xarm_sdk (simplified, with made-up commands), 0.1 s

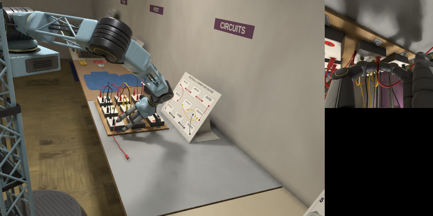R 509 -261 68, -3 63 -77, -100 -3 1, 4, tips 0 -16 158, 30 106 172, 0 11 161, -30 94 177. Base. Camera -431 -1201 712, 72 58 -39, 65 -75 8
arm.set_servo_cartesian([508.9, -260.5, 67.6, 178.9, 39.3, -88.7])
arm.set_gripper_position(21)
arm.move_thumb(0.0, -16.4, 158.4)
arm.move_index(30.3, 105.6, 171.9)
arm.move_middle(0.0, 10.6, 161.1)
arm.move_ring(-30.3, 94.4, 176.6)
base.move(0.0, 0.0, 0.0)

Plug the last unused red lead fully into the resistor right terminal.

arm.set_servo_cartesian([508.6, -259.2, 59.0, 178.8, 39.2, -88.8])
arm.set_gripper_position(0)
arm.move_thumb(0.0, 0.5, 147.4)
arm.move_index(30.3, 107.3, 170.7)
arm.move_middle(0.0, -16.5, 141.2)
arm.move_ring(-30.3, 94.0, 176.6)
